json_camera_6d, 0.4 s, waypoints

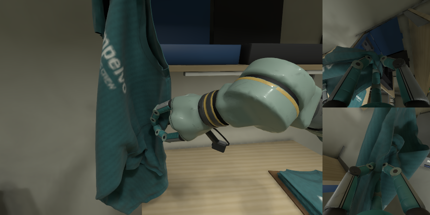R -5 41 384, -58 24 78, -75 21 -63, 0, tips 0 -8 147, 5 5 147, -5 6 147. L -89 -319 288, 4 -4 100, -8 -100 -4, 0, tips 0 10 148, 4 -5 148, -5 -3 148. Base. Head -8 18. Camera 588, 0 -95 -31
{"right": {"position": [-0.005, 0.041, 0.384], "rotation": [0.309, 0.949, -0.057, -0.751, 0.207, -0.627], "gripper": 0.000, "thumb": [0.000, -0.008, 0.147], "index": [0.005, 0.005, 0.147], "middle": [-0.005, 0.006, 0.147]}, "left": {"position": [-0.089, -0.319, 0.288], "rotation": [-0.996, 0.079, 0.040, -0.081, -0.996, -0.035], "gripper": 0.000, "thumb": [0.000, 0.010, 0.148], "index": [0.004, -0.005, 0.148], "middle": [-0.005, -0.003, 0.148]}, "base": [0.000, 0.000, 0.000], "head": [-0.141, 0.314]}

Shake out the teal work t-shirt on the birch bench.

{"right": {"position": [-0.007, 0.041, 0.386], "rotation": [0.309, 0.949, -0.057, -0.751, 0.207, -0.627], "gripper": 0.052, "thumb": [0.000, 0.027, 0.121], "index": [-0.034, -0.019, 0.106], "middle": [0.032, -0.019, 0.106]}, "left": {"position": [-0.089, -0.319, 0.288], "rotation": [-0.996, 0.080, 0.036, -0.081, -0.996, -0.029], "gripper": 0.053, "thumb": [0.000, -0.025, 0.121], "index": [-0.034, 0.019, 0.105], "middle": [0.034, 0.020, 0.105]}, "base": [0.000, 0.000, 0.000], "head": [-0.141, 0.314]}
